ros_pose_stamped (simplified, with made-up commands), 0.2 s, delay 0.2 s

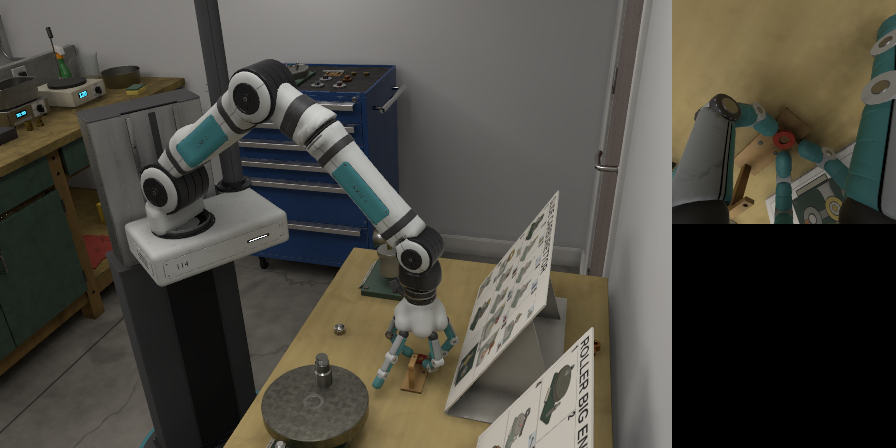R 586 257 13, 0 0 -100, 90 43 0, 32, tips 0 -24 132, 113 -36 129, 14 20 132, -14 19 133, -113 -37 129. Base. Camera 1330 -375 831, -75 47 -46, 56 83 -7
pose: {position: {x: 0.5863, y: 0.2569, z: 0.0128}, orientation: {x: -0.535, y: -0.845, z: 0.001, w: 0.001}}
gripper: {position: 0.0316}
thumb: {thumb_x: 0.0000, thumb_y: -0.0237, thumb_z: 0.1322}
index: {index_x: 0.1129, index_y: -0.0364, index_z: 0.1290}
middle: {middle_x: 0.0137, middle_y: 0.0197, middle_z: 0.1322}
ring: {ring_x: -0.0143, ring_y: 0.0190, ring_z: 0.1325}
little: {little_x: -0.1131, little_y: -0.0365, little_z: 0.1290}
base: {forward: 0.0000, left: 0.0000, turn_left: 0.000}

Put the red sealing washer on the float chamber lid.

pose: {position: {x: 0.5864, y: 0.2568, z: 0.0126}, orientation: {x: -0.535, y: -0.845, z: 0.001, w: 0.001}}
gripper: {position: 0.0176}
thumb: {thumb_x: 0.0000, thumb_y: -0.0167, thumb_z: 0.1326}
index: {index_x: 0.1124, index_y: -0.0363, index_z: 0.1286}
middle: {middle_x: 0.0097, middle_y: 0.0134, middle_z: 0.1327}
ring: {ring_x: -0.0102, ring_y: 0.0135, ring_z: 0.1326}
little: {little_x: -0.1125, little_y: -0.0362, little_z: 0.1296}
